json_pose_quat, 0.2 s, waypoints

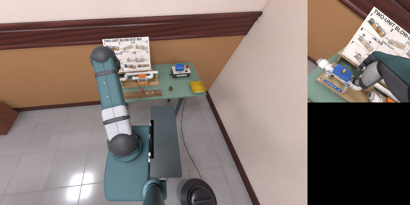R 274 -660 187, 15 1 -99, 8 -100 1, 11, tips 15 30 124, 15 68 126, 6 43 75. Base. Head -90 58. Camera -60 105 912, 0 -53 -85, -100 0 0
{"arm": {"position": [0.274, -0.660, 0.187], "rotation": [0.000, 0.996, 0.041, 0.076], "gripper": 0.011, "thumb": [0.015, 0.030, 0.124], "index": [0.015, 0.068, 0.126], "middle": [0.006, 0.043, 0.075]}, "base": [0.000, 0.000, 0.000], "head": [-1.572, 1.014]}

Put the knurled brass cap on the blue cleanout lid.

{"arm": {"position": [0.210, -0.650, 0.192], "rotation": [0.002, 0.998, 0.015, 0.063], "thumb": [0.015, 0.029, 0.125], "index": [0.015, 0.065, 0.126]}}
